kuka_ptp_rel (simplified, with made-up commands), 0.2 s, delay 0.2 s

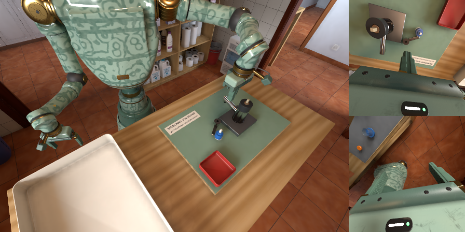R joints 5 -1 13 100 134 126 122, 362 -306 787, 0 0 -100, 0 -100 0, 110. L joints 59 76 -52 104 123 -118 92, 410 447 1055, 0 0 -100, 46 -89 0, 0. Torso joints 400. Base. Camera 828 130 1505, -62 13 -78, 17 99 3

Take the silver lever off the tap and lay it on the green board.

R: PTP_REL {A1 0.03, A2 0.01, A3 0.02, A4 -0.05, A5 0.02, A6 -0.02, A7 0.00}
L: PTP_REL {A1 -1.80, A2 0.09, A3 0.39, A4 0.39, A5 -1.55, A6 1.76, A7 -5.93}
L: GRIP(33.8)
